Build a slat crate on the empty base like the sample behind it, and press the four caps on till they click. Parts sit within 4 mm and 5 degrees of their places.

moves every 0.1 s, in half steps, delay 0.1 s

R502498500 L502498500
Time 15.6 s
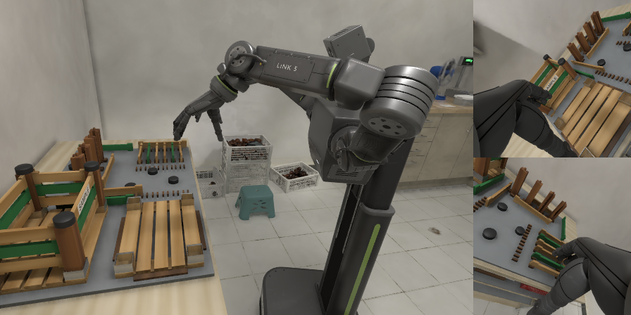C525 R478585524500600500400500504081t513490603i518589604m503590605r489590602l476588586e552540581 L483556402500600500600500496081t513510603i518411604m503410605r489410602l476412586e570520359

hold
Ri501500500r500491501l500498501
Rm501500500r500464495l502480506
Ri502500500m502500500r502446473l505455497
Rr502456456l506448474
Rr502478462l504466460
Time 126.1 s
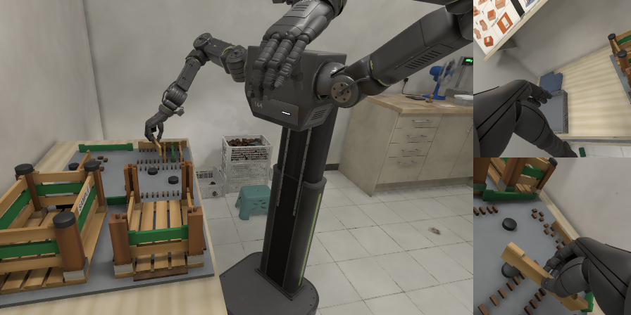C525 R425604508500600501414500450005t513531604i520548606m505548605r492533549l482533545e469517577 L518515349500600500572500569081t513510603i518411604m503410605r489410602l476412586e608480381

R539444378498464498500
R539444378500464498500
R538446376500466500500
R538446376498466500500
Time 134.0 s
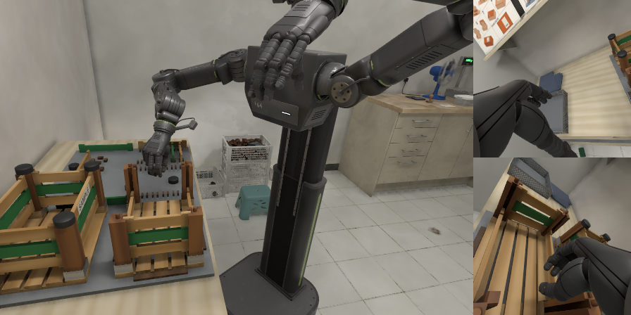C525 R450597431500600498469498405017t512524605i520554605m505554605r491534556l482533550e436550524 L518515349500600500572500569081t513510603i518411604m503410605r489410602l476412586e609480381

R473526636504536499500
R473528636504536499500
R473526636502536500500
R471526637502536500500
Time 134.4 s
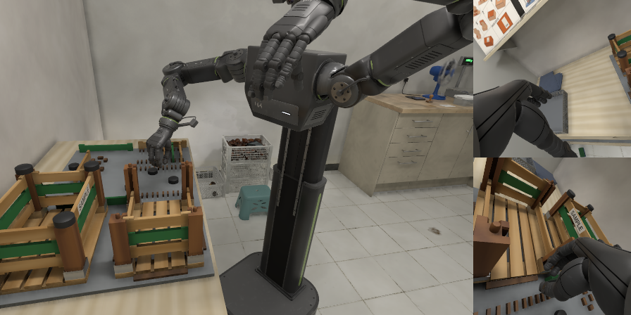C525 R445602454500600499450499413016t512525605i520554605m505554605r491534556l482533550e441544545 L518515349500600500572500569081t513510603i518411604m503410605r489410602l476412586e609480381

R473526636502536500500
R473526636502536500500
R473524636502536500500
R472524634502536500500
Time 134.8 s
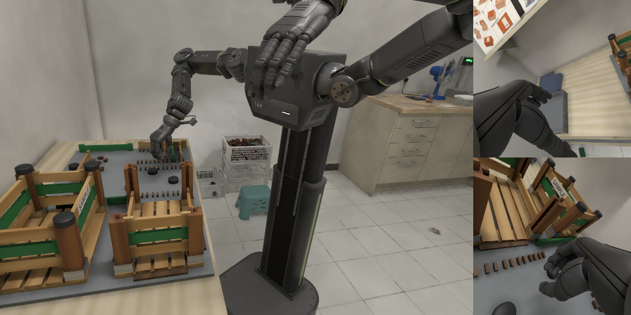C525 R440606477500600499433499426016t512525605i520554605m505554605r491534556l482533550e450532562 L518515349500600500572500569081t513510603i518411604m503410605r489410602l476412586e609480381

R472524634502536500500e555434550
R472524634502536500500e553440542
R472524634500536500500
R473526636502536500500
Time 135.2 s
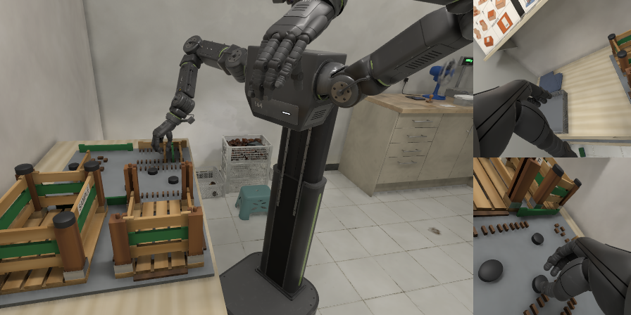C525 R435610499500600500419500442016t512525605i520554605m505554605r491534556l482533550e459520571 L518515349500600500572500569081t513510603i518411604m503410605r489410602l476412586e609479381

R473526636502536500500
R472524634502536500500
R472524634502536500500
R474522626502532500500
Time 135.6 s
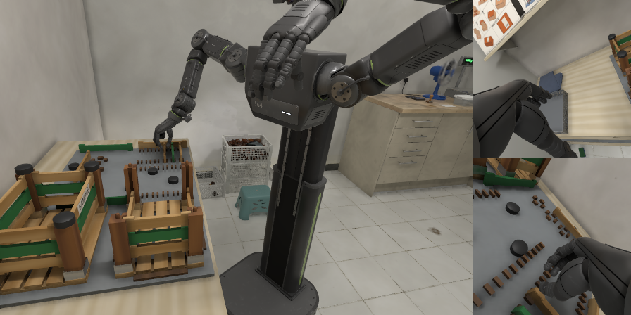C525 R430615522500600500408500460016t512525605i520554605m505554605r491534556l482533550e467513575 L518515349500600500572500569081t513510603i518411604m503410605r489410602l476412586e609479381

R478520611500528500500
R484514581500522500500
R493508546
hold
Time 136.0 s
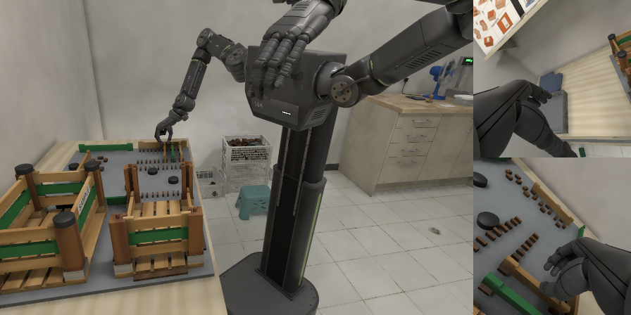C525 R426618539501600499403500475016t512525605i520554605m505554605r491534556l482533550e472511578 L518515349500600500572500569081t513510603i518411604m503410605r489410602l476412586e609479381

hold
hold
hold
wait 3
R504500497
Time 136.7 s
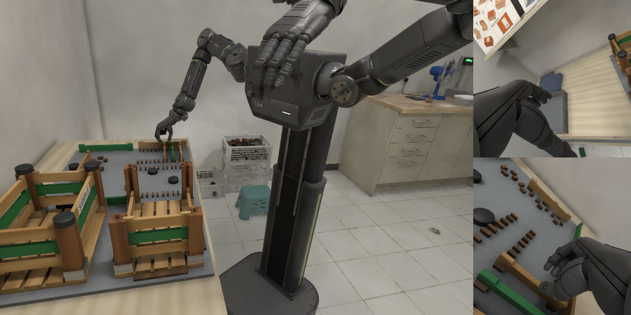C525 R426618540501600500403500476016t512525605i520554605m505554605r491534556l482533550e473511579 L518515349500600500572500569081t513510603i518411604m503410605r489410602l476412586e608479381

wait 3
R502498502
hold
R502500502
R500512500
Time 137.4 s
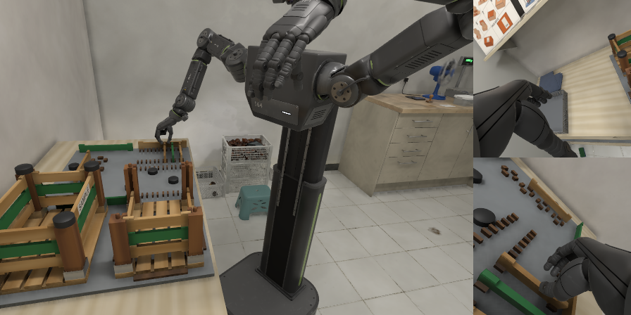C525 R426618540501600500403501476016t512525605i520554605m505554605r491534556l482533550e473512578 L518515349500600500572500569081t513510603i518411604m503410605r489410602l476412586e608479381

R498524498500500502500
R498536498
R498542498t500503500i499497500m500498500
R500540500t500506500i499495500m500495500
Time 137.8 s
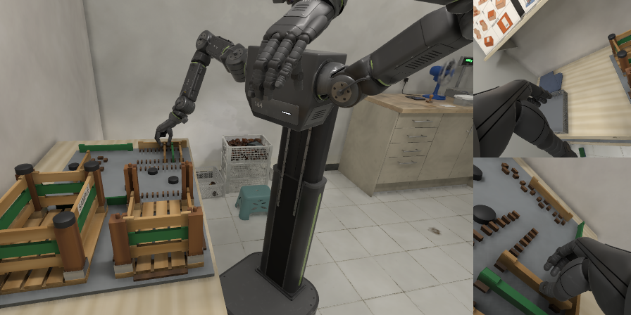C525 R426622540500600500403500476016t512525605i520554605m505554605r491534556l482533550e471514578 L518515349500600500572500569081t513510603i518411604m503410605r489410602l476412586e609479381

R500532502
R502520502t500505500i500495500m500495500
Rt500505500i500495500m500495500
R504502499t500502499i500499500m500499500
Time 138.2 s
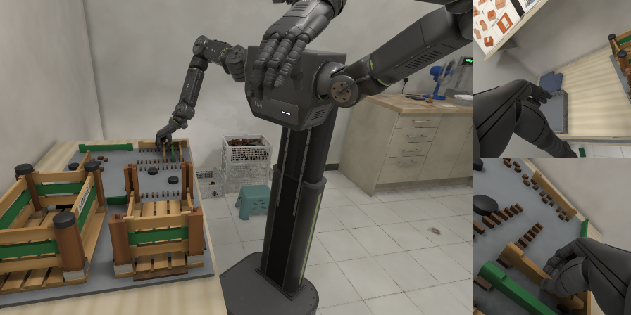C525 R425628540500600500403500476007t513530605i520549605m505549605r491534556l482533550e468519577 L518515349500600500572500569081t513510603i518411604m503410605r489410602l476412586e609479381

Rt501507498i499498499m500498499r500500499
Rt501512495i499496497m500497497r500500497l500500498
Rt502514495i499495498m500495497
R502482500t501512496l501500498
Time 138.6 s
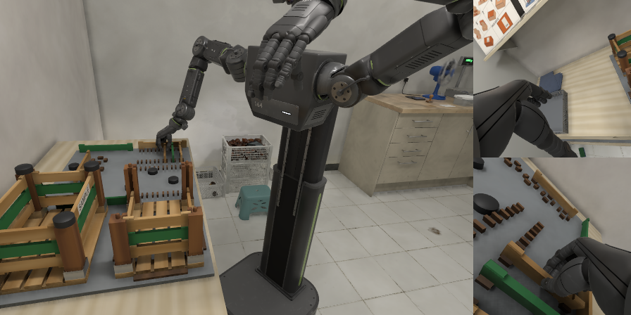C525 R426628540500600500403500476005t513531605i520549605m505549605r491534555l482533549e468519577 L518515349500600500572500569081t513510603i518411604m503410605r489410602l476412586e609479381

R502454498500498500500i499493498m500494497r500500498l501500498
R507430482500492500500r500500498
R513418454500478500500r500500498l500500498
R519422425500466500500
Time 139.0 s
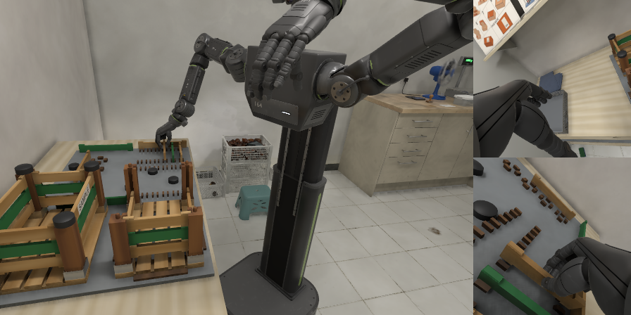C525 R426623539500600500403500475005t513531604i520548605m506549605r492534552l483533547e470515578 L518515349500600500572500569081t513510603i518411604m503410605r489410602l476412586e609479381

R523434403500458500500t501512496m499494498r500500498l500500498
R524448395500454500500
R525454391498452500500
R525456391498452500500t502512496r500501498l500501499
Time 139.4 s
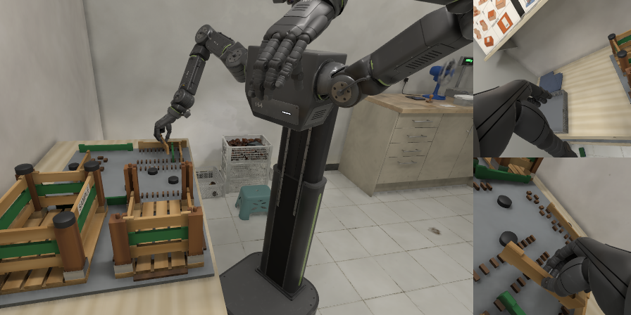C525 R429611525500600501411500455005t512531604i520548605m505549605r492533550l482533545e470508576 L518515349500600500572500569081t513510603i518411604m503410605r489410602l476412586e609479381

R527456392498452500500
R527456392498452500500
R527456390498452498500
R525456391500452498500
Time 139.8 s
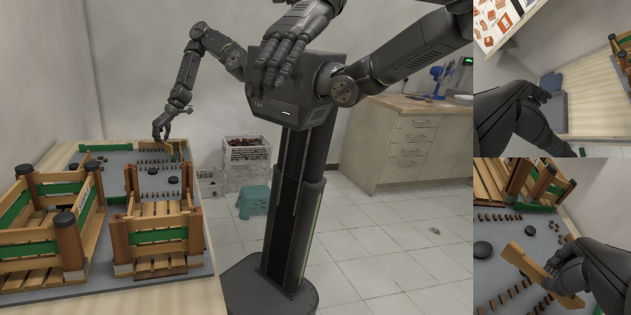C525 R433604506500600501427500432005t513531604i520548605m505548605r492534548l482534544e465505572 L518515349500600500572500569081t513510603i518411604m503410605r489410602l476412586e609479381

R525456391500452500500
R525456391498452500500r500501499l500501499
R527456390498452500500
R525456391498452500500e448500443
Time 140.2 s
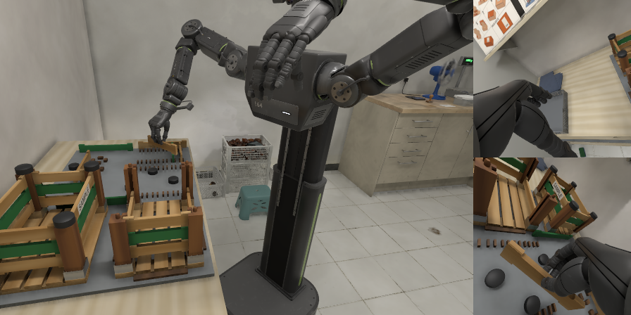C525 R437597488500600501449501414005t513531605i520548605m505548605r492534548l482534543e457505565 L518515349500600500572500569081t513510603i518411604m503410605r489410602l476412586e609479381

R525456393498452500500
R523454393498452500500
R523454391498452498500e455430377
R526454389498450498500e469394339
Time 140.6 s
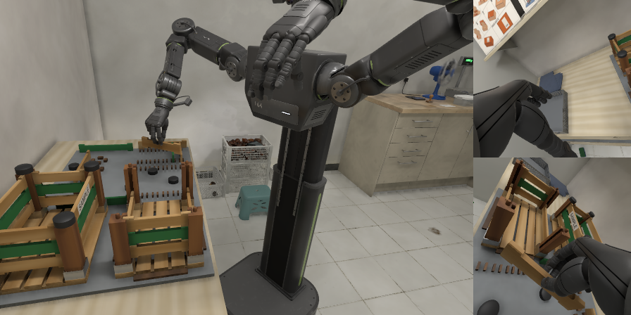C525 R441589470500600502474501403005t513531605i520548605m505548605r492535547l482535543e448503554 L518515349500600500572500569081t513510603i518411604m503410605r489410602l476412586e609479381

R528456386496450499500e500358290
R525460393496456501500e528368286
R523466410496462501500e532412336
R520470429498468498500e518466407
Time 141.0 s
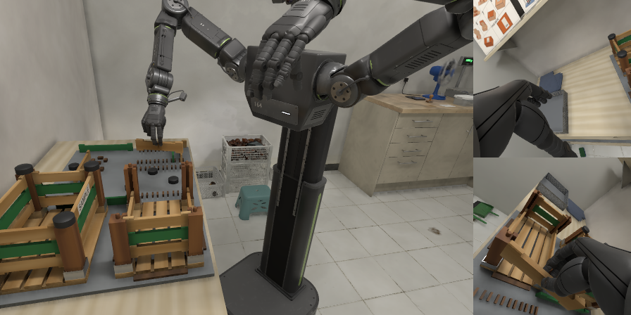C525 R444582452500600501502501400005t513531605i520548605m505548605r492535547l482535543e446482523 L518515349500600500572500569081t513510603i518411604m503410605r489410602l476412586e609479381

R515476444500472498500e499500457
R510498457500478500500e482524473
R504526469500484500500
R502534479
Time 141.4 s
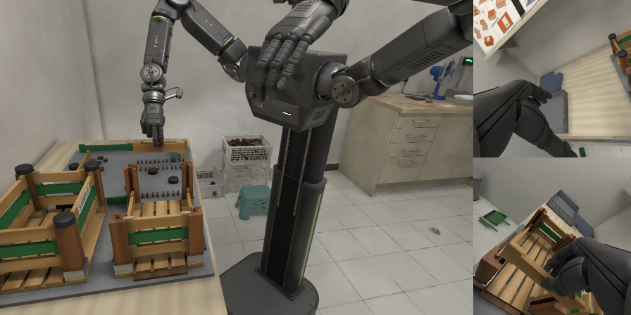C525 R448579440500600500520500402005t513531605i520548605m505548605r492535547l482535543e448479510 L518515349500600500572500569081t513510603i518411604m503410605r489410602l476412586e609480381

hold
hold
hold
hold
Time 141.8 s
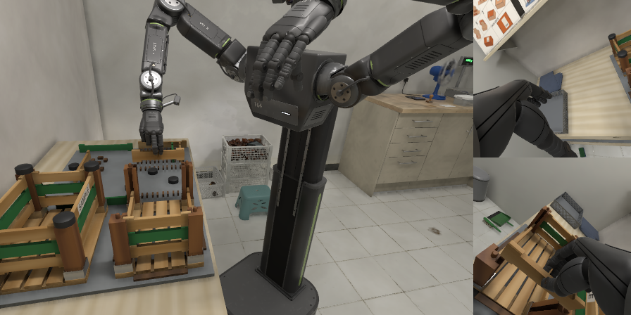C525 R448583437501600500523500403005t513531605i520548605m505548605r492535547l482535543e444483508 L518516349500600500572500569081t513510603i518411604m503410605r489410602l476412586e609480381

hold
R500500502
R500498502
R500478502
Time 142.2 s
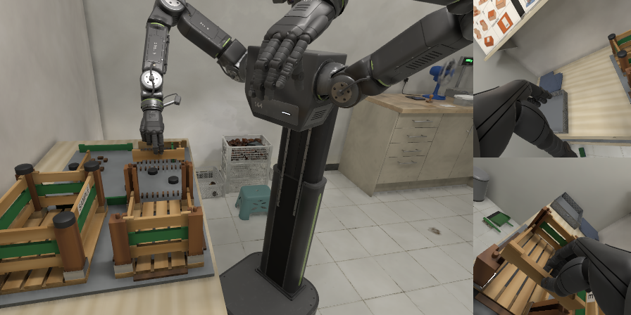C525 R448583437501600500523500403005t513531605i520548605m505548605r492535547l482535543e444483508 L518515349500600500572500569081t513510603i518411604m503410605r489410602l476412586e609480381

R500448502e523468514
R502412502e537450529
R502386502500498502500e547442541
R500370502e553442549
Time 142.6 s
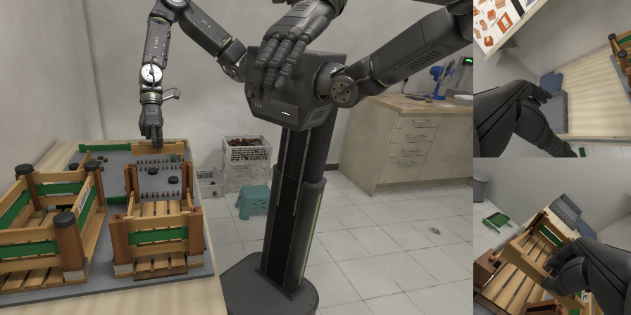C525 R448576437501600500523500403005t513531605i520548605m505548605r492535547l482535543e447479510 L518515349500600500572500569081t513510603i518411604m503410605r489410602l476412586e609480381

R500364502e553448549
R500374502e544462546
R500394502e531478541
R500430502e516492527
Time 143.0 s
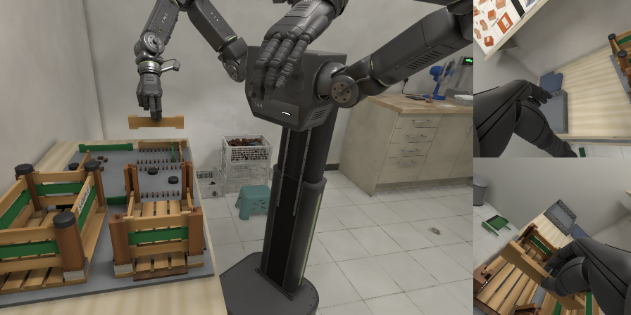C525 R448554437500600500524500403005t513531605i520548605m505548605r492535547l482535543e456470519 L518515349500600500572500569081t513510603i518411604m503410605r489410602l476412586e609480381

R500462502
hold
hold
hold
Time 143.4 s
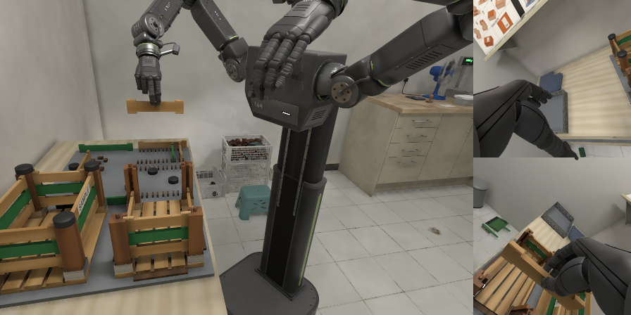C525 R448546437500600500524500403005t513531605i520548605m505548605r492535547l482535543e459468523 L518515349500600500572500569081t513510603i518411604m503410605r489410602l476412586e609480381

R506496491491500498500e485514505
R512490477483498495500e472526512
R515484464474500495500e464536515
R516478456468500494500e466538513
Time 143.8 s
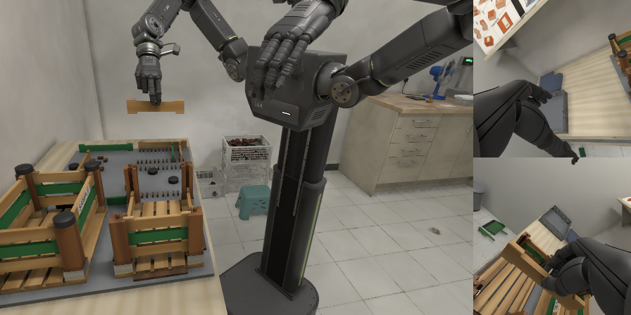C525 R449545434501600495525495403005t513531605i520548605m505548605r492535547l482535543e457470524 L518515349500600500572500569081t513510603i518411604m503410605r489410602l476412586e609480381

R515474452464502495500e467536511
R512472451464506495500e471534508
R509472453465510497500e473532506
R503472456467512497500e476528503
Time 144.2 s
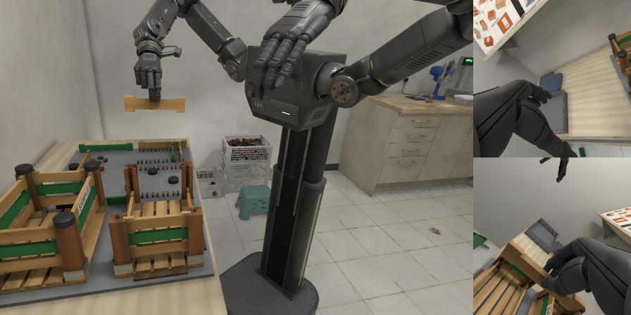C525 R451540425504597476522476406005t513531605i520548605m505548605r492535547l482535543e452476526 L518515349500600500572500569081t513510603i518411604m503410605r489410602l476412586e609479381

R496472462469514498500
R489474467471518498500
R482476473475524499500
R475482478480528500500
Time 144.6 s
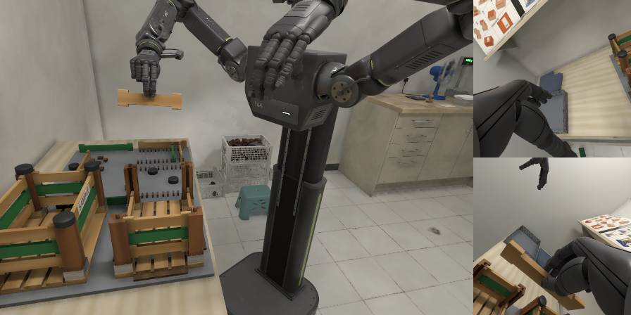C525 R450536418502591459514459410005t513531605i520548605m505548605r492535547l482535543e449479526 L518515349500600500572500569081t513510603i518411604m503410605r489410602l476412586e609479381

R471490486486532501500
R468500494492534502500
R469510506502534502500
R471520518512532500500
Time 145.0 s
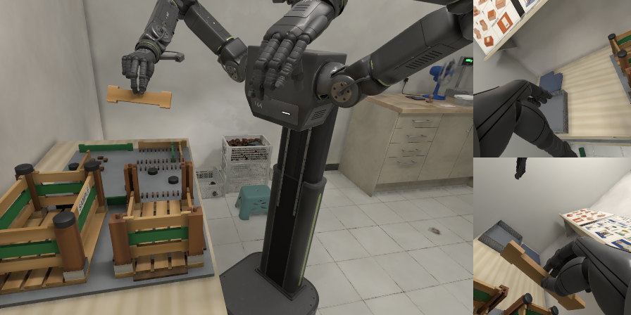C525 R445535415494588453497452412005t513531605i520548605m505548605r492535547l482535543e450477524 L518515349500600500572500569081t513510603i518411604m503410605r489410602l476412586e609479381

R478530531520528498500e547450468
R483536538526524497500e534464479
R493540544532518496500e522480489
R501540547533512493500e512490498
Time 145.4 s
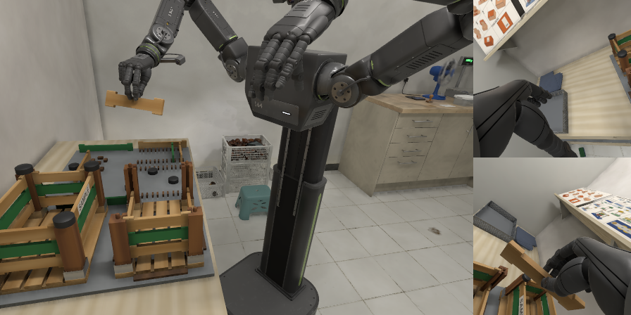C525 R440540420488593464482463409005t513531605i520548605m505548605r492535547l482535543e457469520 L518515349500600500572500569081t513510603i518411604m503410605r489410602l476412586e609479381

R512540549533504489500e508494500
R518538549533500489500e507494503
R525534552532496487500e496504511
R531532553534492487500e478524525
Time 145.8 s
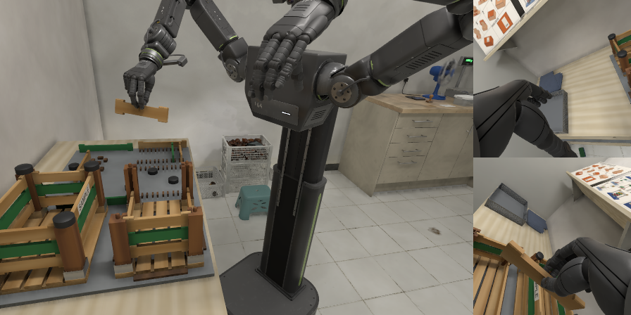C525 R442547428492598483478481404005t513531605i520548605m505548605r492535547l482535543e458468521 L518515349500600500572500569081t513510603i518411604m503410605r489410602l476412586e609480381

R532528547530490488500t500512496r500501499e466540531
R528522539524490489500e462546532
R517512525
R509504514
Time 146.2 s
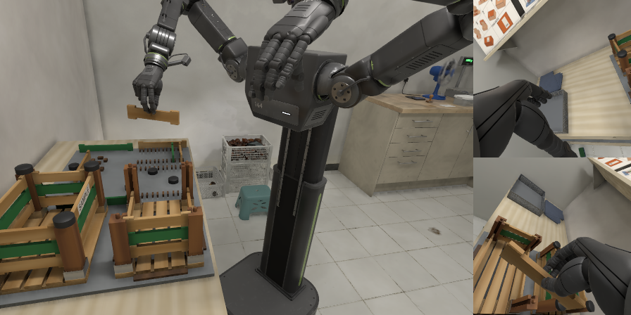C525 R447551436499600499482498402005t512531604i520548605m505548605r492536547l482535543e454473525 L518515349500600500572500569081t513510603i518411604m503410605r489410602l476412586e609480381

R503500505502498498500
hold
hold
hold
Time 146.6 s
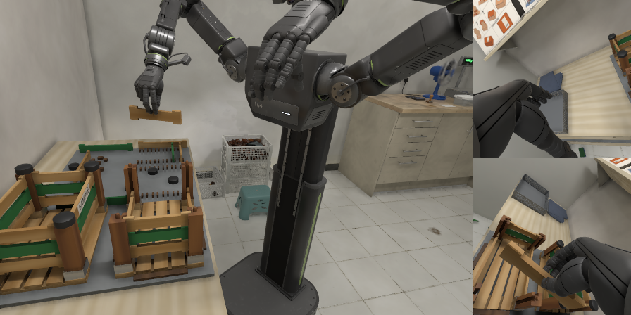C525 R447552437500600500483500401005t512531604i520548605m505548605r492536547l482535543e453475527 L518515349500600500572500569081t513510603i518411604m503410605r489410602l476412586e609480381

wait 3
R503500504
hold
hold
Rt502512496i499493497
hold
hold
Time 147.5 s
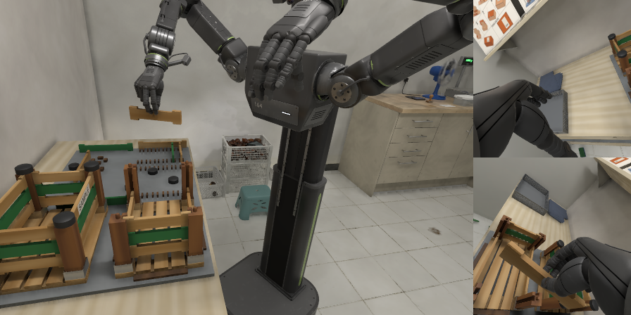C525 R447552437501600500483500401004t512531605i520548605m505548605r492536547l482535543e453475527 L518515349500600500572500569081t513510603i518411604m503410605r489410602l476412586e609480381

R501498504
R493496507500502500500
R481490518500506500500
R466480533500512500500
